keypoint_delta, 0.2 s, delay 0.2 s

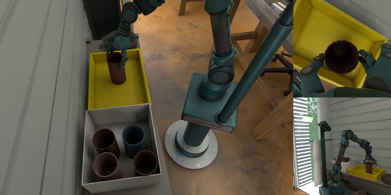R -161 694 737, -35 92 -20, -61 -6 79, 93, tips 0 -57 144, 35 98 132, 12 55 146, -12 54 147, -35 98 132. Camera 853, 0 82 58, 100 0 0

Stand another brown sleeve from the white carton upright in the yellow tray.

R500473496503501496497500503t500500500i500504497m500500500r500501500l500504497
